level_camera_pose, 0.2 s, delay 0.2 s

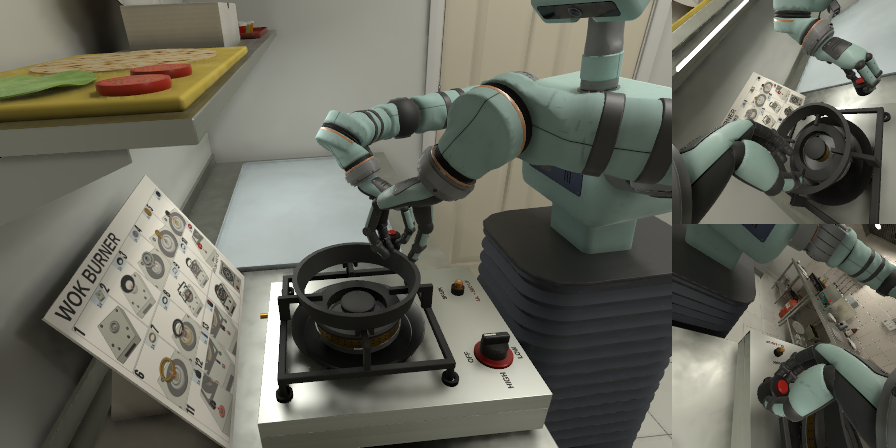R 87 377 663, 0 100 0, 81 0 -59, 24, tips 14 21 104, 20 57 105, 5 57 105. L 70 281 455, 0 100 0, 88 0 -48, 22, tips 13 -22 104, 20 -56 105, 5 -56 105. Base. Camera 537, -2 47 88, 100 4 0
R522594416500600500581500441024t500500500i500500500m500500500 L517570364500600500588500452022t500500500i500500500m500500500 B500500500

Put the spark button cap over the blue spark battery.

R522594416500600500581500441009t501516495i499492498m500493497 L518570364500600500588500452021t500499499 B455538501
